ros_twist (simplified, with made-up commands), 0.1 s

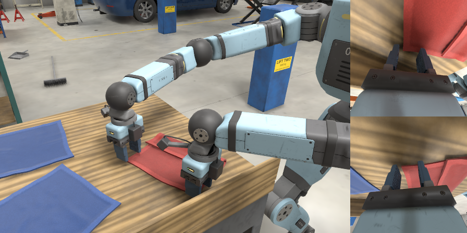R 787 -298 27, -2 5 -100, -94 -35 0, 42. L 703 -76 26, 2 -5 -100, -94 -35 0, 42. Camera 1028 312 507, -48 -73 -49, -84 55 0

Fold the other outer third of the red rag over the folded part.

right_twist: {linear: {x: -0.003, y: 0.002, z: -0.038}, angular: {x: 0.00, y: 0.00, z: 0.00}}
right_gripper: {position: 0.042}
left_twist: {linear: {x: 0.003, y: 0.001, z: -0.040}, angular: {x: 0.00, y: 0.00, z: 0.00}}
left_gripper: {position: 0.042}
